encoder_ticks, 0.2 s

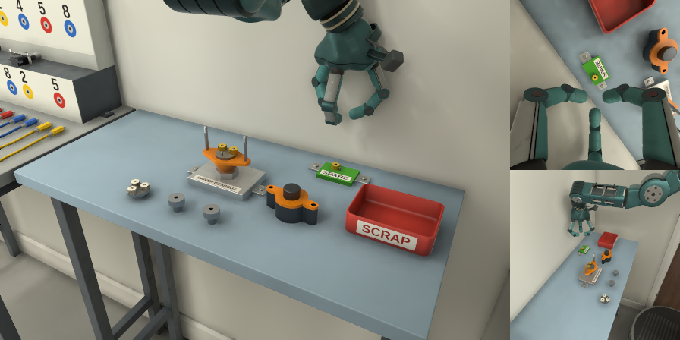R joints -18 44 47 -37 -76 -109, 625 110 103, 0 0 -100, -66 75 0, 26, tips 0 -21 137, 18 11 136, -18 11 137. Torso joints 750. Base. Camera 54 -204 393, 64 56 -52, 66 -76 -1
1843,2548,2587,1624,1181,804,26,0,-21,137,18,11,136,-18,11,137,750,0,0,2048

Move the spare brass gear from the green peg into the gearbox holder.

1843,2547,2596,1625,1175,798,26,0,-21,137,18,11,136,-18,11,137,725,0,0,2048
